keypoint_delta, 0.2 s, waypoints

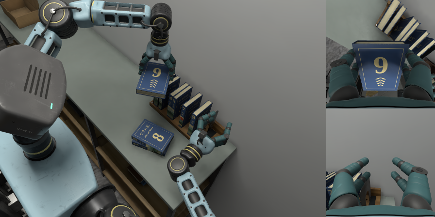R 244 701 505, 65 -14 74, 75 0 -66, 50, tips 19 -33 131, 19 33 131, -19 33 131, -19 -33 131. L 23 650 695, 0 100 0, 98 0 -19, 99, tips 19 57 132, 19 -58 132, -19 -58 133, -19 57 132. Base. Camera 1748, 5 78 62, 100 -7 0

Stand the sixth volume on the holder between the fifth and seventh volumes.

R496500502497500503503500497i500500500m500500500r500500500 L500500502482500559518500441t500467502i500555496m500555497r500445495 B500500500
